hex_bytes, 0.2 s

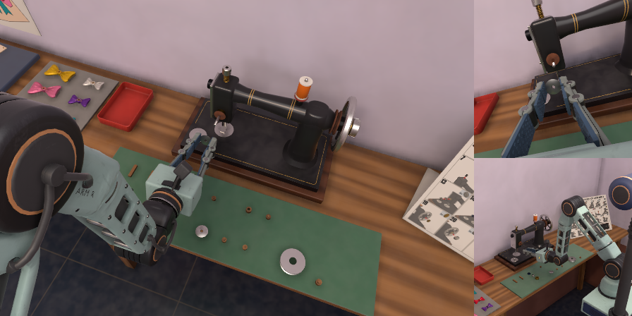R -40 625 440, 31 26 91, 95 1 -32, 26. Base. Camera 750, 5 84 54, 100 -6 0

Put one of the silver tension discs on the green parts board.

78F7B97FA7FB64C802FFF800800800
